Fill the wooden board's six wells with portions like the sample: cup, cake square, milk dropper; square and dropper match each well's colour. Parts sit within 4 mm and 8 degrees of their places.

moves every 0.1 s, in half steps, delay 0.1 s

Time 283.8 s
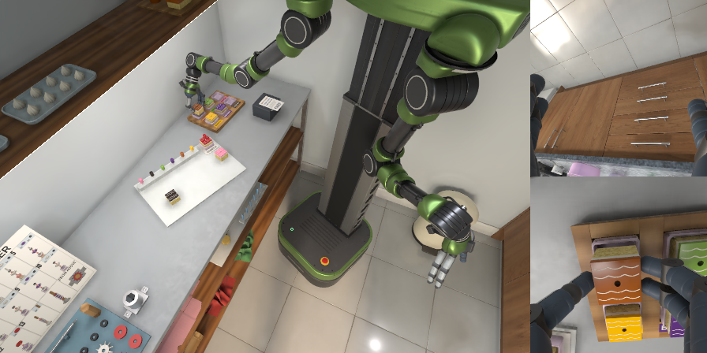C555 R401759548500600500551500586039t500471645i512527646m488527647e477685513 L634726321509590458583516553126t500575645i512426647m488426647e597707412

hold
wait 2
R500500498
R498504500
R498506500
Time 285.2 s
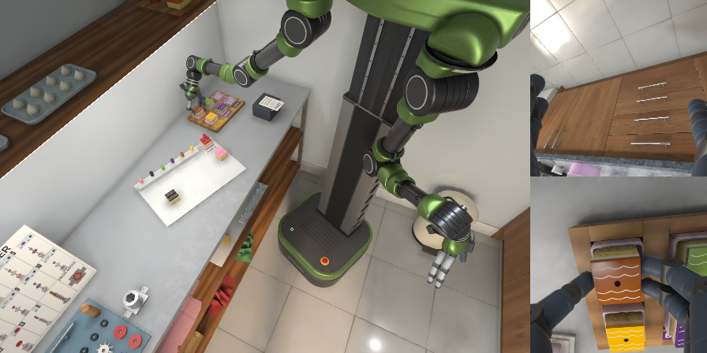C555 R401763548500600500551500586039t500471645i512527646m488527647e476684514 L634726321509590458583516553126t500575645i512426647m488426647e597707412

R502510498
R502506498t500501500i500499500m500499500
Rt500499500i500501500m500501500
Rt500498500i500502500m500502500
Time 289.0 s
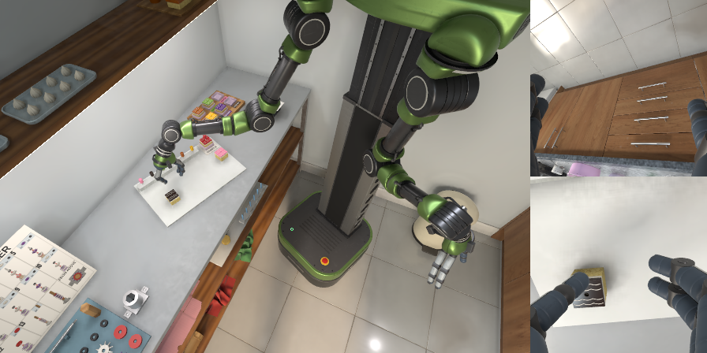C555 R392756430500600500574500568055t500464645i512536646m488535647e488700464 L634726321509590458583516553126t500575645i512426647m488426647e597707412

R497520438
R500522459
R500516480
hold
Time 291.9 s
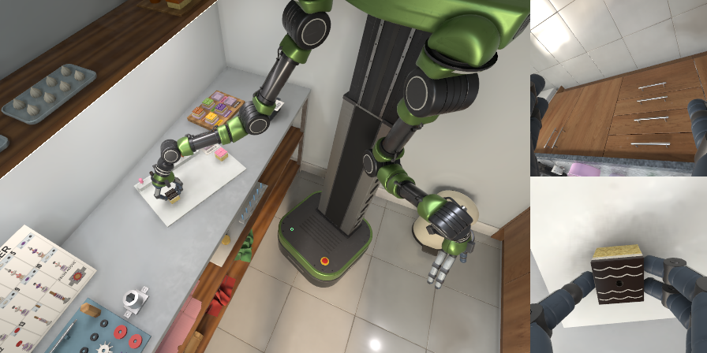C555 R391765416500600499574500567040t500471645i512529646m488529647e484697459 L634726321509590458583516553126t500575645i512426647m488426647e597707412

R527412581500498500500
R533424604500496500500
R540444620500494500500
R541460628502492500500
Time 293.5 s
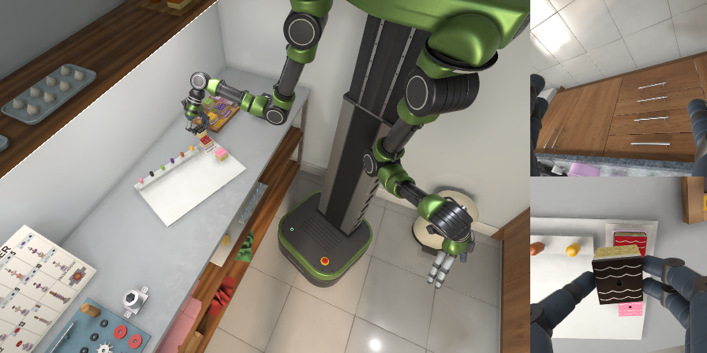C555 R416745496499600499563501578039t500472645i512528647m488528647e507707482 L634726321509590458583516553126t500575645i512426647m488426647e597707412

R544498635502490498500
R544498635502492500500
R546498635500492500500
R544498635500492500500
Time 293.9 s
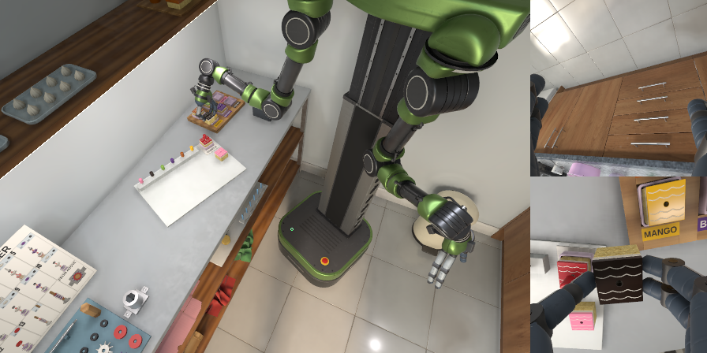C555 R423745519500600500559500581039t500472645i512528647m488528647e506706489 L634726321509590458583516553126t500575645i512426647m488426647e597707412

R544500633500492498500
R544504633502492498500
R544508633502492500500
R544514631502492500500
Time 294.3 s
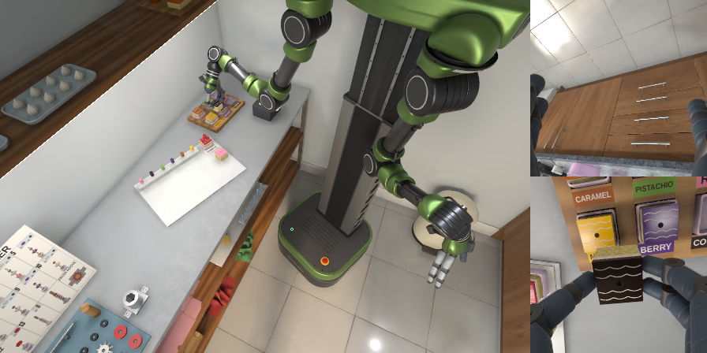C555 R430746542500600499555501584039t500472645i512528647m488528647e502703499 L634726321509590458583516553126t500575645i512426647m488426647e597707412

R541520626
R539528617500496500500
R532538598
R527544574
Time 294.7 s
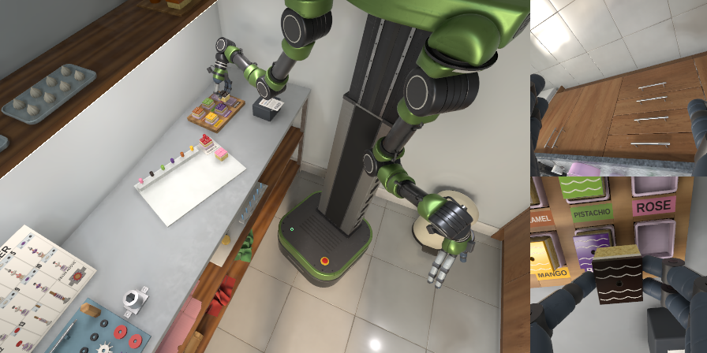C555 R437749564500600499552501586039t500472645i512528647m488528647e499697511 L634726321509590458583516553126t500575645i512426647m488426647e597707412

R518546544
R512540523
R505526507
hold
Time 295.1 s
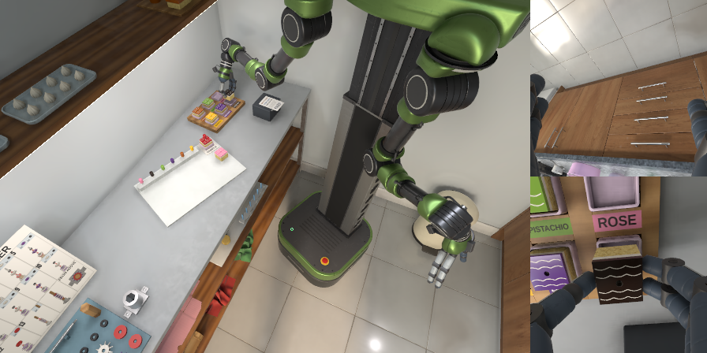C555 R441757574500600499551501586039t500472645i512528647m488528647e498693519 L634726321509590458583516553126t500575645i512426647m488426647e597707412

hold
hold
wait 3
R503498496
hold
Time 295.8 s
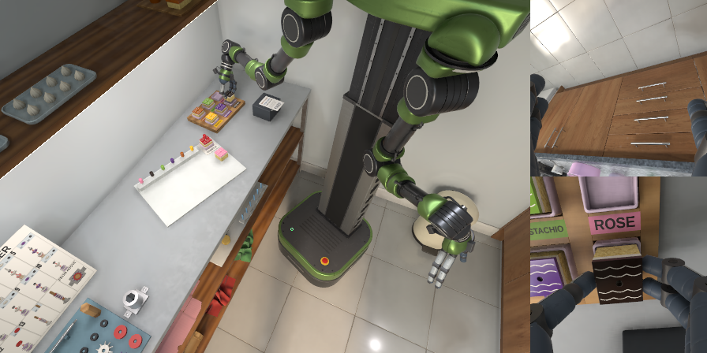C555 R441759574500600499551501586039t500472645i512528647m488528647e498693519 L634726321509590458583516553126t500575645i512426647m488426647e597707412

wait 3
R502500498
R505502497
R505506497
R504510499
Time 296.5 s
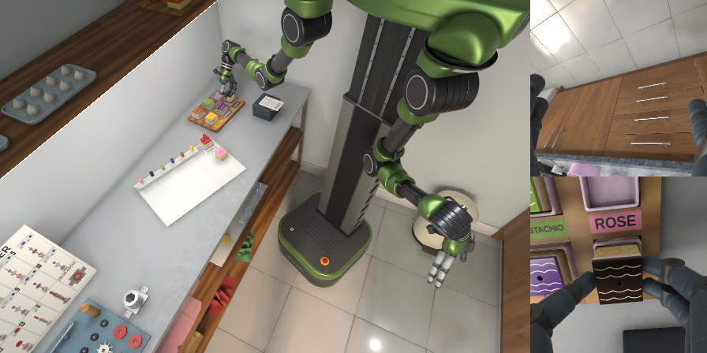C555 R441759574500600499551501586039t500472645i512528647m488528647e498693518 L634726321509590458583516553126t500575645i512426647m488426647e597707412

R502510498
R502510500
R502510500
R502510500
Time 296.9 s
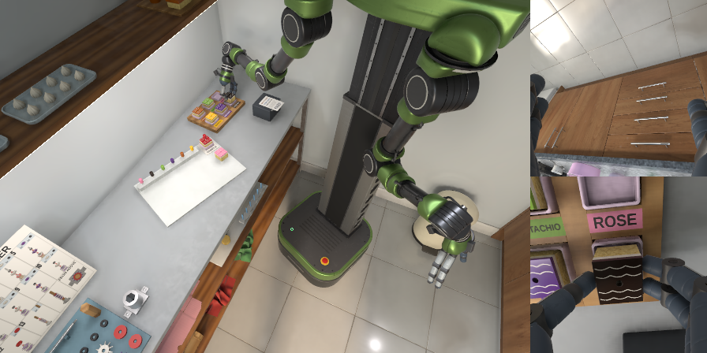C555 R441761573500600499551501586039t500472645i512528647m488528647e498693518 L634726321509590458583516553126t500575645i512426647m488426647e597707412

R502512498
R502512498
R500512498
R500510498t500502500
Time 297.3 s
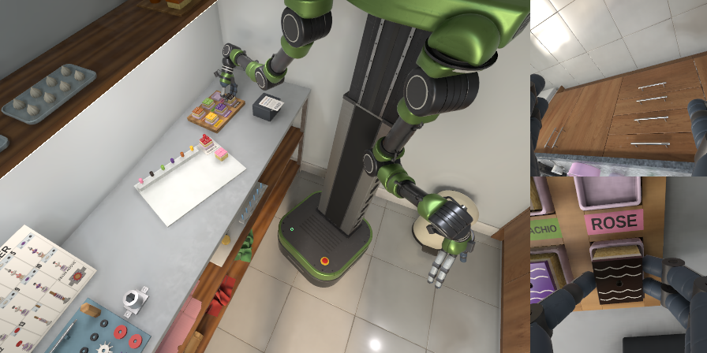C555 R441764574500600499551501586039t500472645i512528647m488528647e498693519 L634726321509590458583516553126t500575645i512426647m488426647e597707412

Rt500501500i500499500m500499500
R502502498t500499500i500501500m500501500
Rt500498500i500502500m500502500
Rt500496500i500504500m500504500
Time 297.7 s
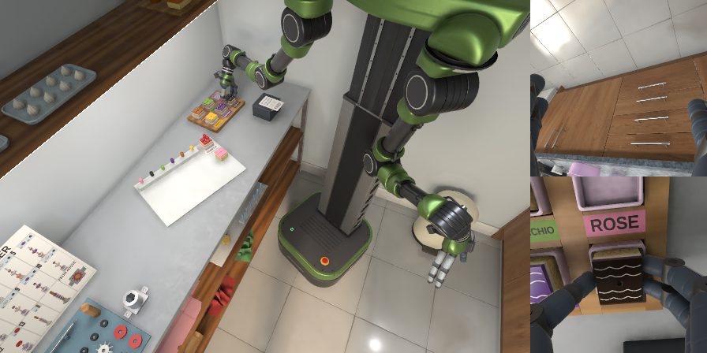C555 R441765573500600499551501586040t500472645i512528647m488528647e498693519 L634726321509590458583516553126t500575645i512426647m488426647e597707412

Rt500495500i500505500m500505500
Rt500495500i500505500m500505500
Rm500503500
hold
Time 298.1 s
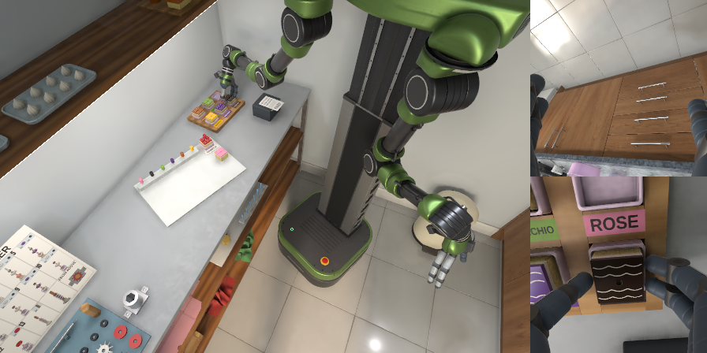C555 R441765573500600499551501586049t500467645i512533647m488533647e498693519 L634726321509590458583516553126t500575645i512426647m488426647e597707412

hold
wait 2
R501478496t500499500
R502460488t500498500i500501500m500501500
R500450457502502500500
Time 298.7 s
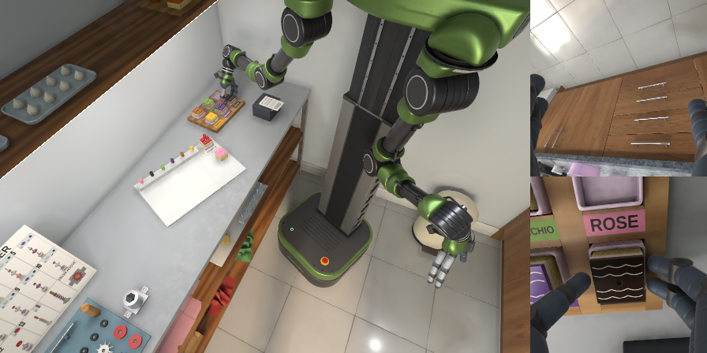C555 R441765573500600499551501586052t500465645i512535647m488534647e498693519 L634726321509590458583516553126t500575645i512426647m488426647e597707412

R500456423502502502500
R499468390503504505500m500501500
R500478374503506505500
R499486367505508507500
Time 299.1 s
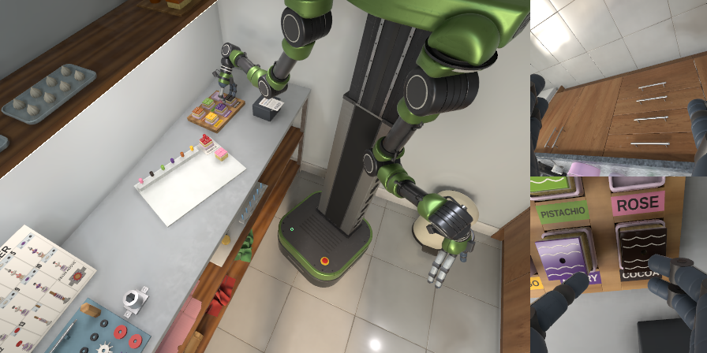C555 R441757563499600501552500585054t500464645i512535647m488535647e502699509 L634726321509590458583516553126t500575645i512426647m488426647e597707412

R497490365505508507500
R499494367504508509500
R499496365504508509500
R499498365504508509500
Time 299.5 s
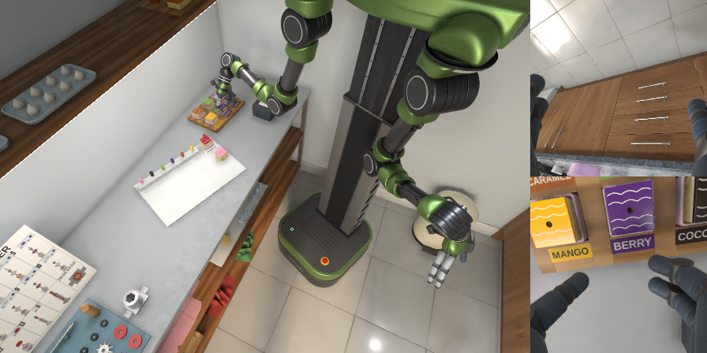C555 R440755541495600504556499583055t500463645i512535647m488535647e512707491 L634726321509590458583516553126t500575645i512426647m488426647e597707412

R499498365504508509500
R499500367504508509500
R499502367504508509500
R499504367504508509500
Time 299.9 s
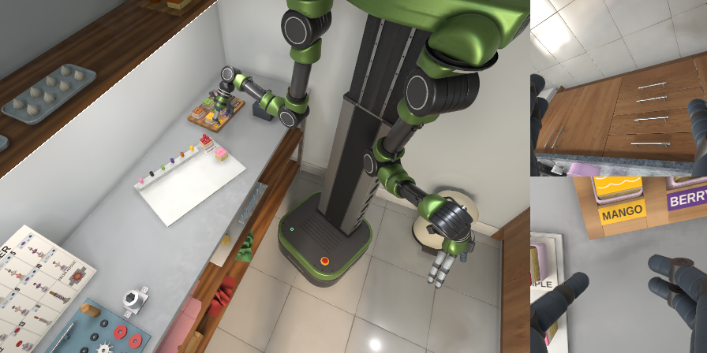C555 R440755518490599508560499580055t500463645i512535647m488535647e525709477 L634726321509590458583516553126t500575645i512426647m488426647e597707412

R498506369504508509500
R500508374505508507500
R500510384505506507500
R499514400
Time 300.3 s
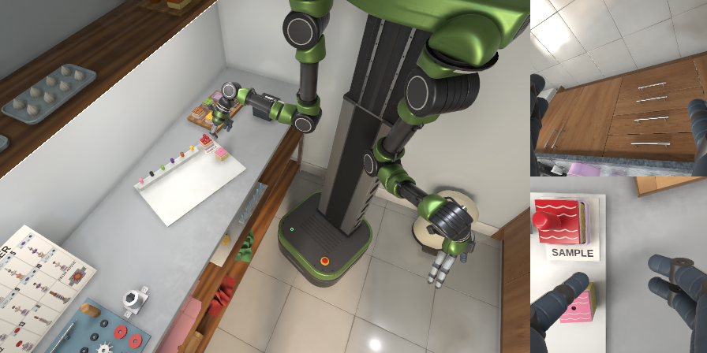C555 R439756495486598512564500577055t500463645i512535647m488535647e538709471 L634726321509590458583516553126t500575645i512426647m488426647e597707412

R500518416
R499522441
R500524459
R500518480
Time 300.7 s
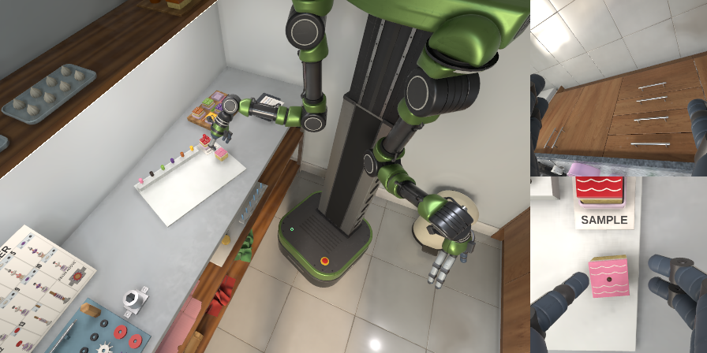C555 R439759480485598514565499576055t500463645i512535647m488535647e544708472 L634726321509590458583516553126t500575645i512426647m488426647e597707412

hold
hold
hold
hold
hold
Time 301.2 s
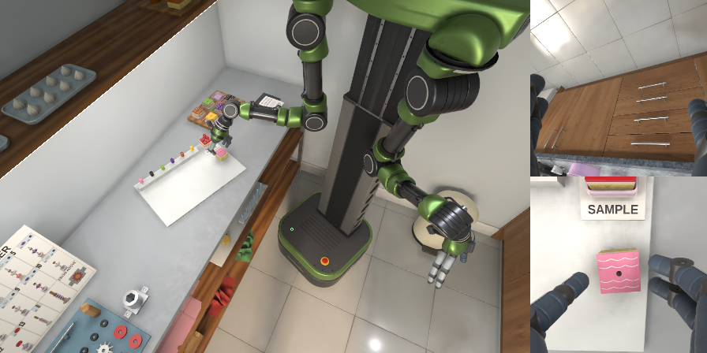C555 R438761477485598513565500576055t500463645i512535647m488535647e544708473 L634726321509590458583516553126t500575645i512426647m488426647e597707412

hold
R502500502
R501500504
hold
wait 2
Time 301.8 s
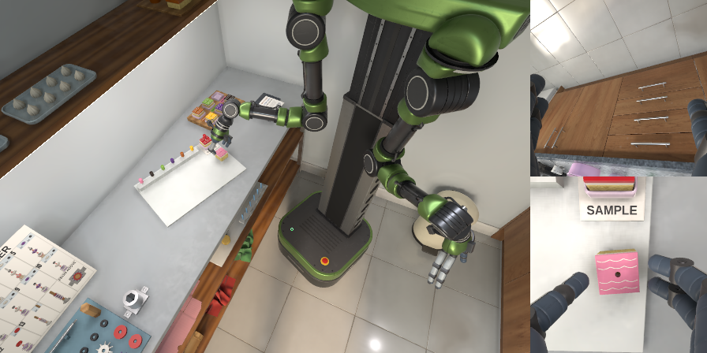C555 R439761477485598513565500576055t500463645i512535647m488535647e544708473 L634726321509590458583516553126t500575645i512426647m488426647e597707412

R500510498500502500500
R502520498
R502530498
R502532498t500504500i500496500m500496500
R502528500t500510500i500495500m500495500
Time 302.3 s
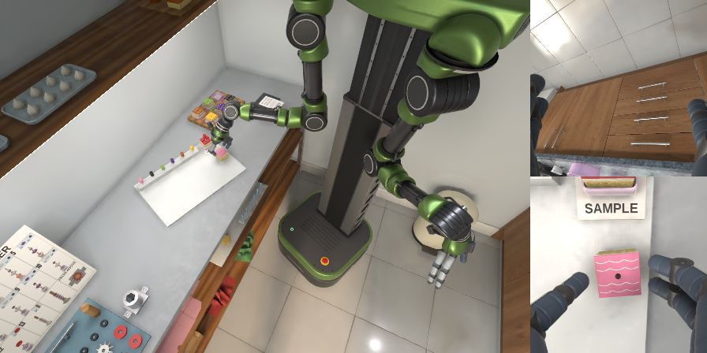C555 R439764477485598513566500575055t500463645i512535647m488535647e544708473 L634726321509590458583516553126t500575645i512426647m488426647e597707412

R500520500t500505500i500495500m500495500
R500512500t500505500i500495500m500495500
Rt500498500i500495500m500495500
Rt500501500i500499500m500499500
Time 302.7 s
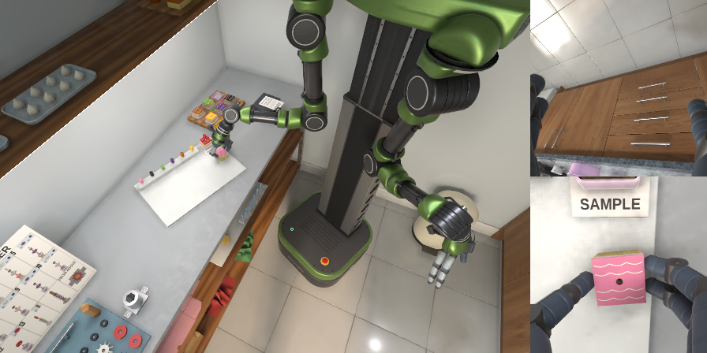C555 R439768477485598513566500575044t500470645i512530647m488530647e544708473 L634726321509590458583516553126t500575645i512426647m488426647e597707412

Rt500503499i500498499m500498499
Rm500499499
Rt500504500m500498500
Ri500498500m500498500
R501488504
R501468506i500497500m500497500
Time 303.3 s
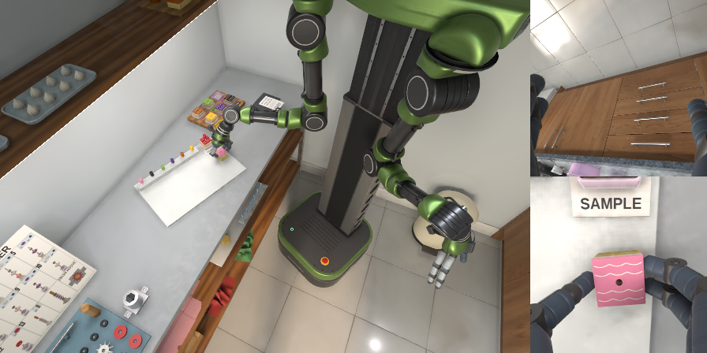C555 R439768477485598513566500575041t500471645i512529647m488529647e544708473 L634726321509590458583516553126t500575645i512426647m488426647e597707412

R497446524
R492432551
R488432585500498500500
R483442611500496500500t500504499i500497499
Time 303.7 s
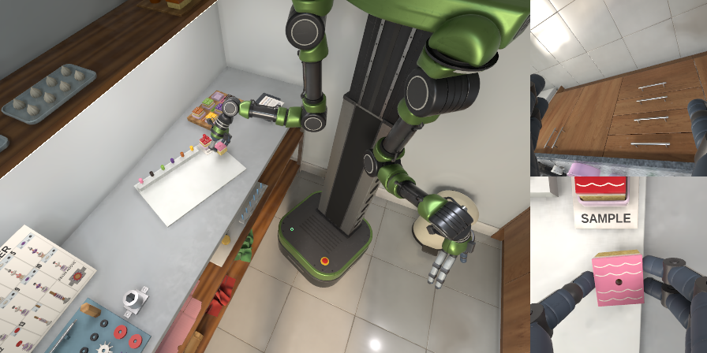C555 R438760482484598513566500575040t500471645i512529647m488529647e543708472 L634726321509590458583516553126t500575645i512426647m488426647e597707412

R482458627500494500500
R481472633500492500500
R480482635500492500500
R480488635502492500500
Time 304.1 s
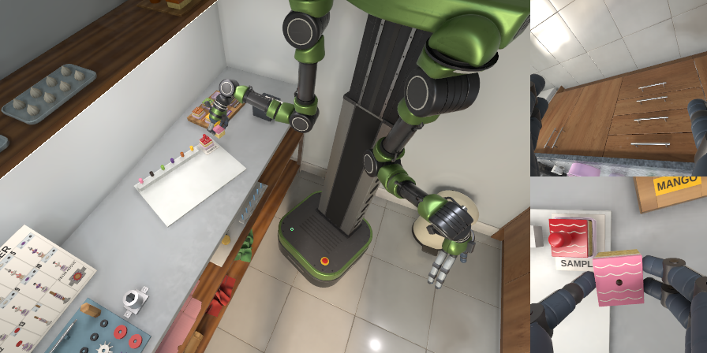C555 R435753503484598512563501578039t500472645i512528646m488528647e533709472 L634726321509590458583516553126t500575645i512426647m488426647e597707412

R480492637502492500500
R480494637502492500500
R480496637500492498500
R480498635500492498500
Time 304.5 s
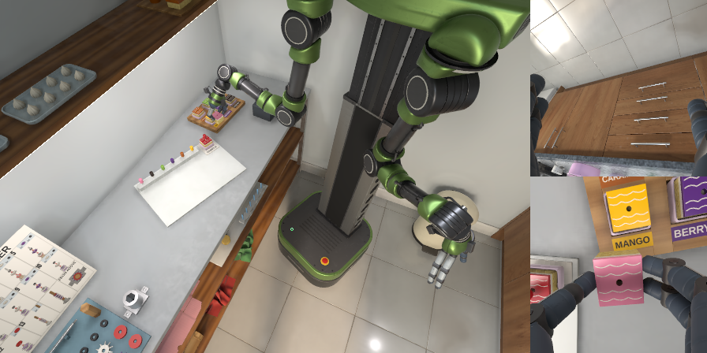C555 R431752526483598512559501581039t500473645i512528646m488528647e520709480 L634726321509590458583516553126t500575645i512426647m488426647e597707412

R482500635500492498500
R482500635500492500500m500497499
R482500635502494500500
R480502635502494500500
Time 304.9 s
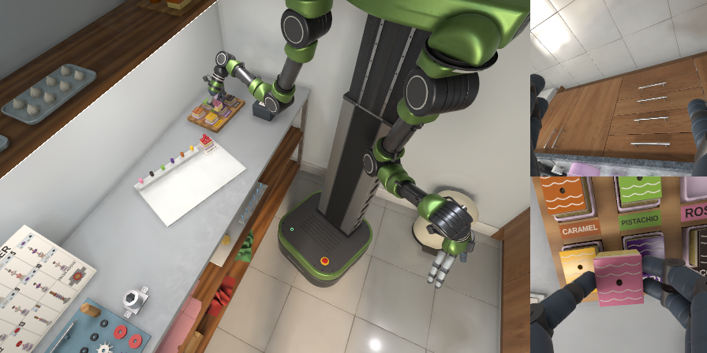C555 R427752549483598510555501584038t500473645i512528646m488528647e508705495 L634726321509590458583516553126t500575645i512426647m488426647e597707412

R481506631502494500500
R482508625502494500500
R486512613
R488516595
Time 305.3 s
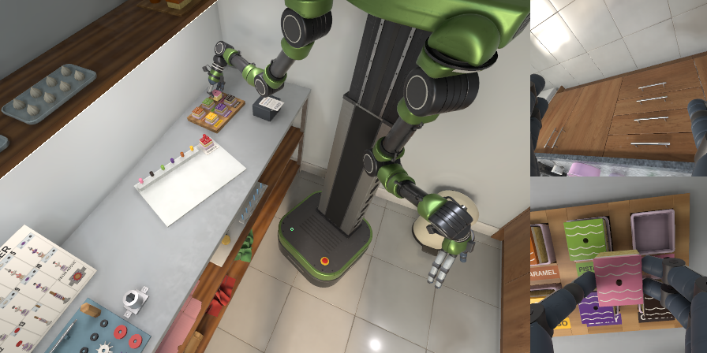C555 R424754572483598510552500586038t500473645i512528646m488527646e498696512 L634726321509590458583516553126t500575645i512426647m488426647e597707412

R493520570500498500500
R496526544
R500522522
R500514508
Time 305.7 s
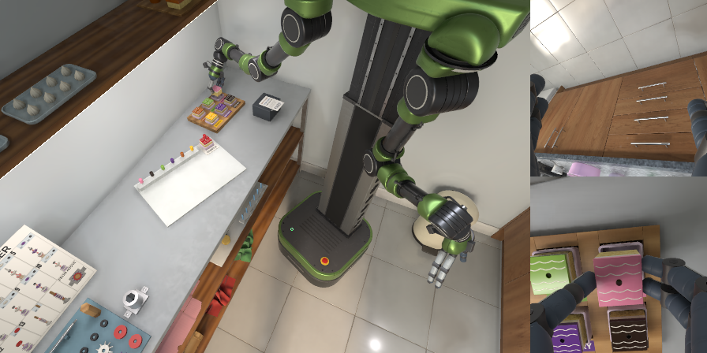C555 R422758584483598510551500586038t500473645i512528646m488527646e491686525 L634726321509590458583516553126t500575645i512426647m488426647e597707412

hold
hold
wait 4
R503496496
hold
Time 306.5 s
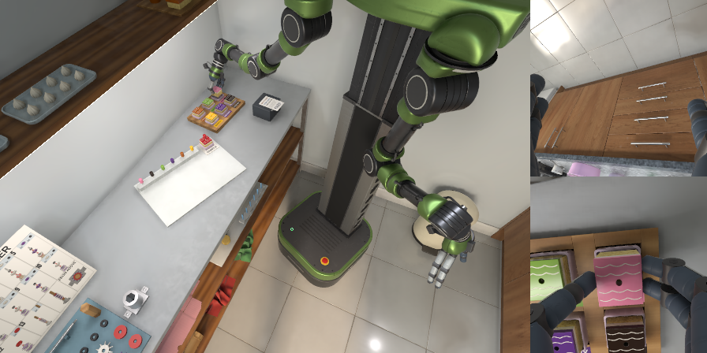C555 R422759585483598510551500586038t500473645i512528646m488527646e490685526 L634726321509590458583516553126t500575645i512426647m488426647e597707412

hold
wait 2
R500500500
R500502500
R500506500
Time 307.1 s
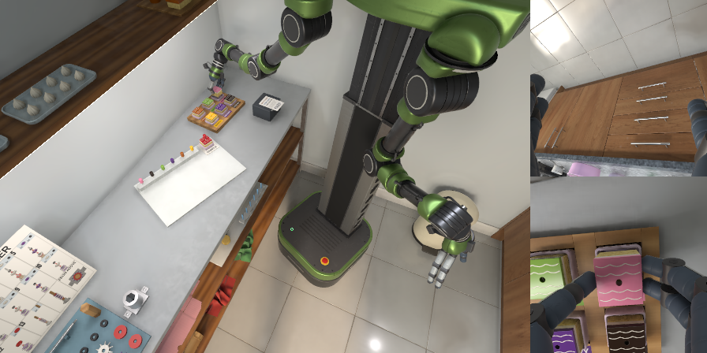C555 R422759584483598510551500586038t500473645i512528646m488527646e491685526 L634726321509590458583516553126t500575645i512426647m488426647e597707412

R502508498
R502510498
R502510500
R502510500
